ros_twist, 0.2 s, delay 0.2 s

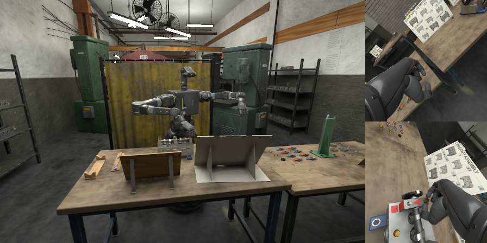R 474 -259 138, 6 3 -100, 88 47 6, 9, tips 18 30 106, 18 64 107, 6 43 74, -10 40 66, -21 39 60. L 413 360 204, 5 -5 -100, -77 63 -7, 12, tips 17 -28 107, 18 -66 108, 6 -43 74, -10 -40 66, -22 -39 60. Base. Camera 1452 -964 590, -81 53 -26, 55 84 -1

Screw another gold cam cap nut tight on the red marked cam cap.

right_twist: {linear: {x: 0.002, y: 0.001, z: -0.001}, angular: {x: 0.03, y: 0.00, z: 0.04}}
right_gripper: {position: 0.002}
right_thumb: {thumb_x: 0.000, thumb_y: -0.011, thumb_z: 0.000}
right_index: {index_x: 0.000, index_y: -0.015, index_z: 0.001}
right_middle: {middle_x: 0.000, middle_y: 0.000, middle_z: 0.000}
right_ring: {ring_x: 0.000, ring_y: 0.000, ring_z: 0.000}
right_little: {little_x: 0.000, little_y: 0.000, little_z: 0.000}
left_twist: {linear: {x: 0.000, y: 0.000, z: 0.000}, angular: {x: 0.00, y: 0.00, z: 0.00}}
left_gripper: {position: 0.012}
left_thumb: {thumb_x: 0.000, thumb_y: 0.000, thumb_z: 0.000}
left_index: {index_x: 0.000, index_y: 0.000, index_z: 0.000}
left_middle: {middle_x: 0.000, middle_y: 0.000, middle_z: 0.000}
left_ring: {ring_x: 0.000, ring_y: 0.000, ring_z: 0.000}
left_little: {little_x: 0.000, little_y: 0.000, little_z: 0.000}
cmd_vel: {linear: {x: 0.000, y: 0.000}, angular: {z: 0.00}}
